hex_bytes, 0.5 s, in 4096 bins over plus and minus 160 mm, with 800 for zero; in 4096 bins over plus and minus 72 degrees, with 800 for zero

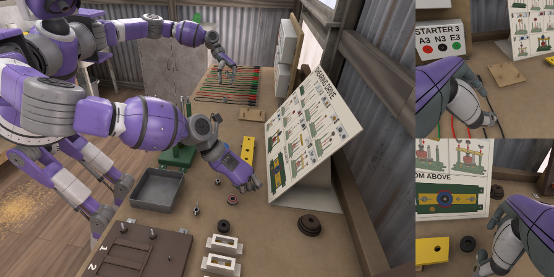R 99 494 480, 22 94 26, 77 0 -64, 25, tips 16 19 106, 16 74 108, 6 44 74, -10 40 66. L 85 431 1080, -16 82 -54, -96 -2 27, 19, tips 15 -23 124, 15 -70 126, 6 -43 75, -10 -40 66. Base. Camera 529, 0 58 82, 100 0 0

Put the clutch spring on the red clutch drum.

800800800800800800BD68008008008008008008008008008008008006A77CF8D17D2818860CDB800800800800800800800800800800800800800800800
